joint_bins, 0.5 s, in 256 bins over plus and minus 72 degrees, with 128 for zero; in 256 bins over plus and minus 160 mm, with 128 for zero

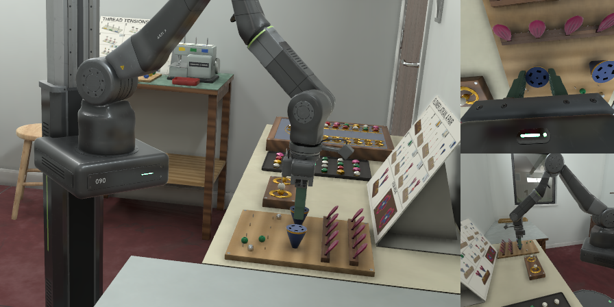R joints -28 55 77 0 49 -17, 585 205 40, 0 0 -100, 70 -71 0, 40. Torso joints 462. Base. Camera 1569 -739 538, -77 58 -27, 59 81 6

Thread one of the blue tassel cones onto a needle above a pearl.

120 111 135 128 138 135 81 128 128 128 128
